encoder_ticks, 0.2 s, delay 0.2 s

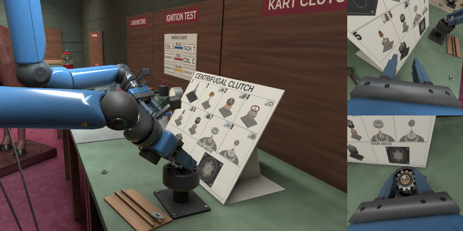R joints -27 16 71 32 -47 136, 572 132 950, 40 63 -66, 85 -53 0, 47. L joints 64 -5 97 55 -89 93, 392 435 971, 75 -33 -57, -40 -92 0, 39. Torso joints 826. Base. Camera 744 -508 1234, -28 93 -25, 96 30 2
1740,2233,2852,2407,1512,3591,47,2774,1994,3147,2674,1038,3108,39,826,0,0,2048

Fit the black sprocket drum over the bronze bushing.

1740,2233,2844,2411,1520,3586,62,2774,1994,3147,2674,1038,3108,39,826,0,0,2048
